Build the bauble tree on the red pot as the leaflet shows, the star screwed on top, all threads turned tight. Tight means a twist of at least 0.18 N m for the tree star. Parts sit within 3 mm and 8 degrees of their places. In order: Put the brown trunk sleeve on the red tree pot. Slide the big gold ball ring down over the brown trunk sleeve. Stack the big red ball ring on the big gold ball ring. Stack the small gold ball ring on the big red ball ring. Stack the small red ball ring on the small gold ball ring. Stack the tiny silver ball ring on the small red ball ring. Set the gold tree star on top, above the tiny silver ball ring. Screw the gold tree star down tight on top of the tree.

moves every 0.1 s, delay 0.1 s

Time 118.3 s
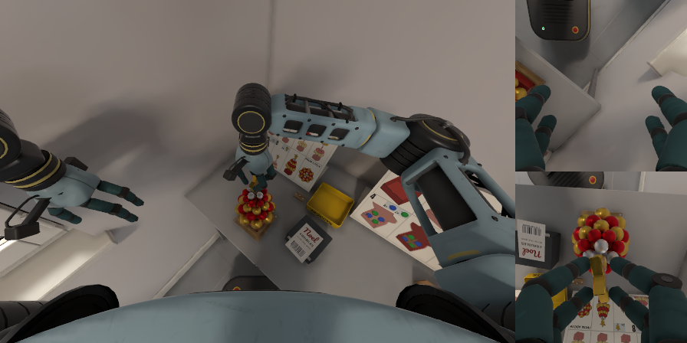C554 R498601317500600500434500575018t519482632i519517631m481516631r481484631e572557305 L417589289501600500400501497103t519560631i519440631m481441631r481559631e373549229 E500554

R501500499500580501500t500502499m500501500
R501499499500575500500m500501500e499502500
R501494499500549500500
R501489499500518500500
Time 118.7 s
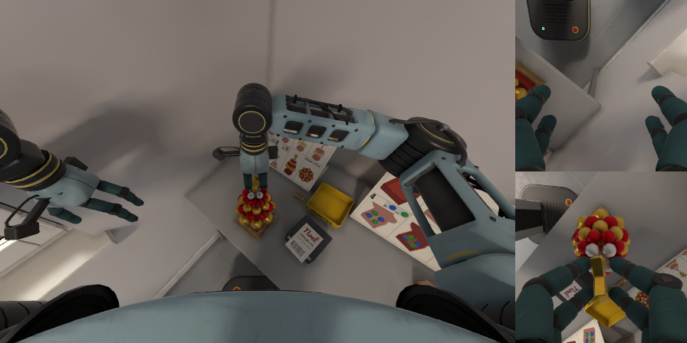C554 R498600317500600500506500600018t519483632i519517631m481517631r481484631e572558305 L417589289501600500400501497103t519560631i519440631m481441631r481559631e373549229 E500554

R501486499501489500500t499502499
R501487499500471500500
R501491499500452500500t499501499
R501495499500437500500t500499500
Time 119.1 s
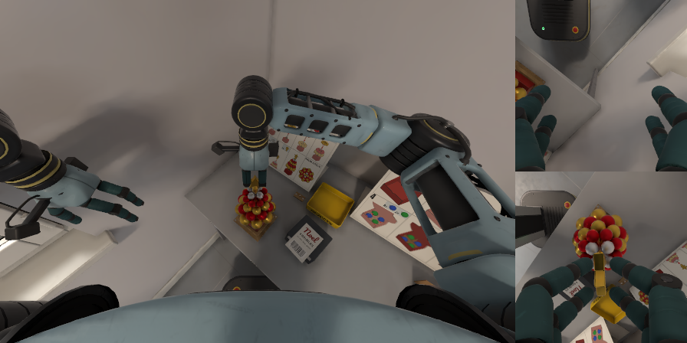C554 R498597317500600500487500599016t518485631i519517631m481517631r481484631e572557305 L417589289501600499400501497103t519560631i519440631m481441631r481559631e373549229 E500554

R501497499500425500500
R501499499500420500500e501497500
R501499499500418500500
R501500499500418500500
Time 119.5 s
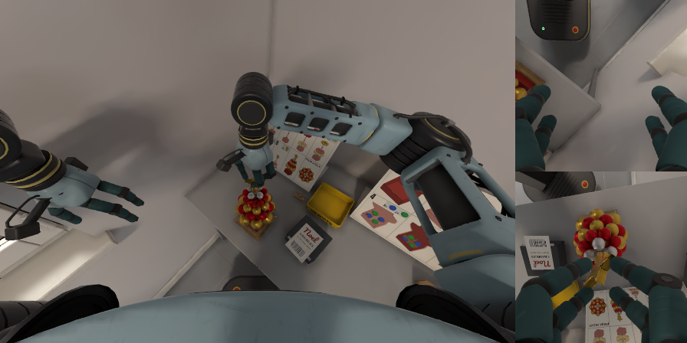C554 R498596317500600500413500550017t518484631i519517631m481517631r481484631e572556305 L417590289501600500400501497103t519560631i519440631m481441631r481559631e373549229 E500554

R501500499500417500500
R501500499500417500500
R501500499500417500500e501497500
R501499499501417500500
